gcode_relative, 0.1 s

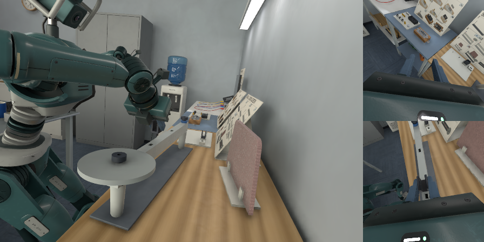R 352 -290 182, 42 61 -67, 81 -58 -1, 22. L 443 425 291, 81 13 -57, 16 -99 0, 44. Base. Camera 210 -868 337, 34 91 -22, 94 -33 11

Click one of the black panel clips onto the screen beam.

T1 G91 G1 X-4.0 Y-4.0 Z-4.2 A0.0 B0.0 C-0.5 S0.0
